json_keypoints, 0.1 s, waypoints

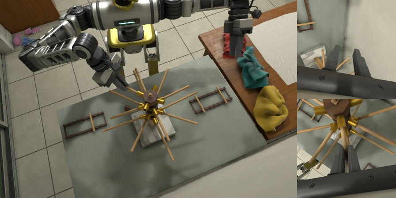R 450 -36 363, 24 40 -88, 86 -50 0, 9. L 387 395 391, 69 -4 -73, 73 6 68, 30. Base. Camera 810 37 1005, -42 2 -91, 12 99 -4
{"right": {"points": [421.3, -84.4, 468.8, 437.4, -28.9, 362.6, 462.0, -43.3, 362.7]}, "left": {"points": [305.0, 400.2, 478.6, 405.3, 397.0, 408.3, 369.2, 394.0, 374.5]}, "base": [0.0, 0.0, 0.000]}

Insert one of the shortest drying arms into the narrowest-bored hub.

{"right": {"points": [426.6, -75.1, 467.6, 446.5, -21.7, 361.5, 463.7, -31.8, 361.6]}, "left": {"points": [304.8, 400.4, 479.4, 405.2, 397.0, 409.2, 369.1, 394.1, 375.3]}, "base": [0.6, 0.0, 0.000]}
